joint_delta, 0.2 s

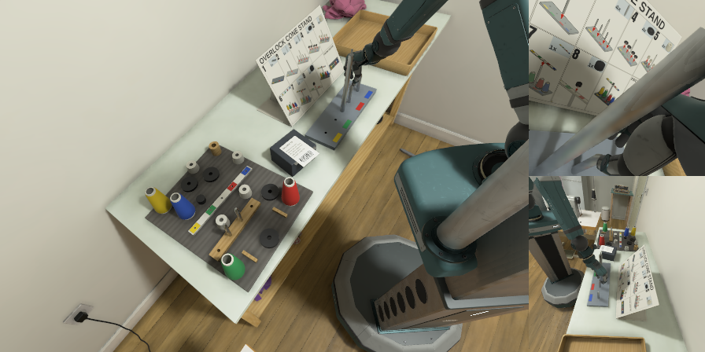R joints -16 44 106 -8 1, 621 177 924, 1 1 -100, 97 26 1, 22, tips 15 28 125, 21 65 126, 4 65 125. Torso joints 719. Base. Camera -231 465 1636, 55 7 -83, -5 -99 -11

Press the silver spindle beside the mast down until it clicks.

R500512473520489499t500500500i500500500m500500500 B500500500
